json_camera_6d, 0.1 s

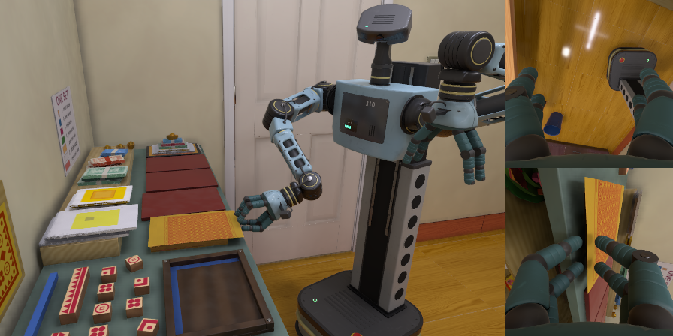R -28 150 1026, -90 44 -6, -39 -83 -40, 13, tips 19 -15 131, 19 15 131, -19 15 131, -19 -15 131. L 381 -5 720, -1 94 34, -53 -30 80, 112, tips 19 66 131, 19 -66 131, -19 -66 131, -19 66 131. Base. Camera 472, 1 -94 -34
{"right": {"position": [-0.028, 0.150, 1.026], "rotation": [0.223, 0.333, -0.916, -0.386, -0.833, -0.397], "gripper": 0.013, "thumb": [0.019, -0.015, 0.131], "index": [0.019, 0.015, 0.131], "middle": [-0.019, 0.015, 0.131], "ring": [-0.019, -0.015, 0.131]}, "left": {"position": [0.381, -0.005, 0.720], "rotation": [-0.851, 0.172, -0.497, -0.526, -0.299, 0.796], "gripper": 0.112, "thumb": [0.019, 0.066, 0.131], "index": [0.019, -0.066, 0.131], "middle": [-0.019, -0.066, 0.131], "ring": [-0.019, 0.066, 0.131]}, "base": [0.000, 0.000, 0.000]}

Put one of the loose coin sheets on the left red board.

{"right": {"position": [-0.034, 0.150, 1.025], "rotation": [0.225, 0.333, -0.916, -0.385, -0.833, -0.397], "gripper": 0.014, "thumb": [0.019, -0.015, 0.131], "index": [0.019, 0.015, 0.131], "middle": [-0.019, 0.015, 0.131], "ring": [-0.019, -0.015, 0.131]}, "left": {"position": [0.381, -0.005, 0.720], "rotation": [-0.851, 0.171, -0.497, -0.526, -0.298, 0.797], "gripper": 0.112, "thumb": [0.019, 0.066, 0.131], "index": [0.019, -0.066, 0.131], "middle": [-0.019, -0.066, 0.131], "ring": [-0.019, 0.066, 0.131]}, "base": [0.000, 0.000, 0.000]}
